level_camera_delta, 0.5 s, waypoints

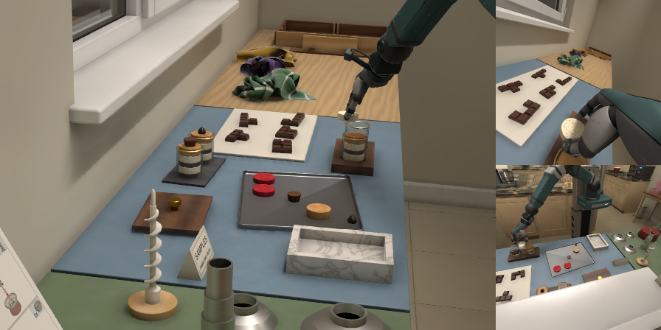R 268 529 1942, -37 93 5, 15 1 99, 25, tips 15 18 124, 15 72 125, 6 44 66. Camera 1439, 1 33 94, 100 -4 0

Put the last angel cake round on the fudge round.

R535524563501507500485t500505499i501495499m500500500
